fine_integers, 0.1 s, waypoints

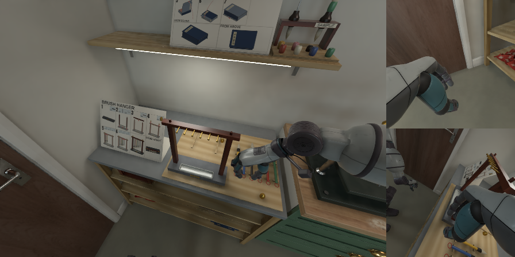R 418 -230 991, -4 -5 -100, 33 94 -6, 33, tips 21 31 153, 30 84 155, 6 85 154. L 215 324 365, 25 1 -97, -25 -97 -7, 40, tips 21 -27 153, 30 -88 154, 6 -88 155. Base. Camera 130 -3 1537, 72 -2 -70, -3 -100 0
41790,-22972,99120,-5197,-30706,900,3324,2117,3112,15340,2987,8445,15469,573,8508,15448,21523,32390,36517,-30517,3968,-3924,4044,2145,-2735,15345,2969,-8849,15444,596,-8790,15491,0,0,0

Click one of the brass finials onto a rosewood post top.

40946,-28342,93730,-10017,-29602,715,3333,2110,3182,15329,2989,8439,15470,572,8501,15451,21529,32372,36520,-30508,4014,-3969,4030,2159,-2733,15347,2967,-8799,15462,591,-8816,15449,-5,10,-2
